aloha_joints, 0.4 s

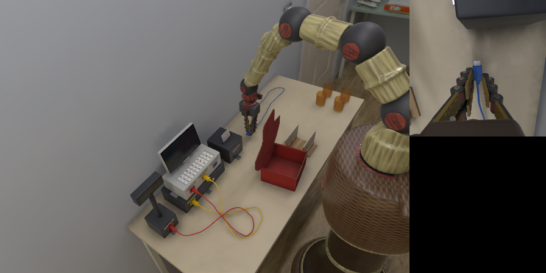R joints 33 48 32 72 0 27 -101, 560 -349 876, 1 -1 -100, 93 -37 1, 16. Torso joints 426. Base. Camera 304 758 1954, 31 -65 -69, -94 -30 -13
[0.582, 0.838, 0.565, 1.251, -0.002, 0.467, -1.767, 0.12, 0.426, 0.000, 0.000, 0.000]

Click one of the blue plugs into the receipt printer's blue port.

[0.485, 0.706, 0.651, 1.418, 0.009, 0.363, -1.377, 0.00, 0.426, 0.000, 0.000, 0.000]
